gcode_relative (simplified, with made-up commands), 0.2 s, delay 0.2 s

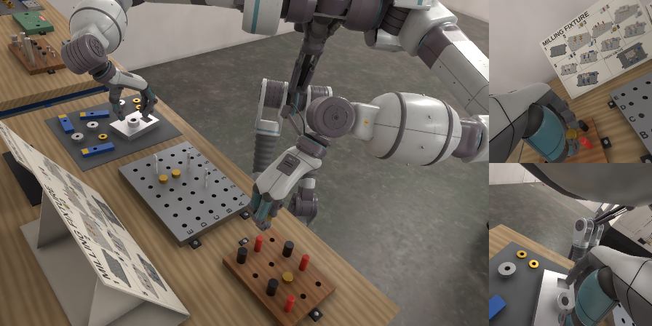R 195 -541 68, -1 1 -100, -58 82 2, 48, tips 21 24 153, 34 92 155, 9 92 154. L 618 -133 132, 3 -2 -100, -78 62 -3, 15, tips 21 -38 152, 34 -73 155, 9 -73 154. Camera 1188 -231 755, -76 4 -64, -4 99 12

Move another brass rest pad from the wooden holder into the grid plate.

T1 G91 G1 X-0.1 Y-0.1 Z0.0 A0.0 B0.0 C0.0 S48.4
T2 G91 G1 X-23.5 Y-39.7 Z-6.0 A0.1 B0.0 C-0.8 S0.4
